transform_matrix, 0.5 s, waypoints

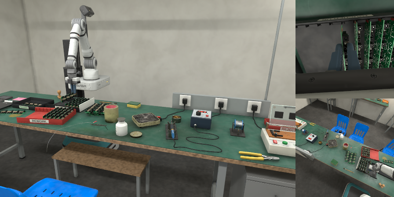R 154 -406 105, 0 -1 -100, 100 2 0, 8. Base. Camera 1265 -1793 569, -31 90 -30, 95 32 0
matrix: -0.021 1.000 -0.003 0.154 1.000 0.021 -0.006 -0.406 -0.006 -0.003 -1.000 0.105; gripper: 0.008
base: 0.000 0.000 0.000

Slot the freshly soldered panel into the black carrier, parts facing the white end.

matrix: -0.021 1.000 0.002 0.156 1.000 0.021 -0.013 -0.405 -0.013 0.002 -1.000 0.083; gripper: 0.000
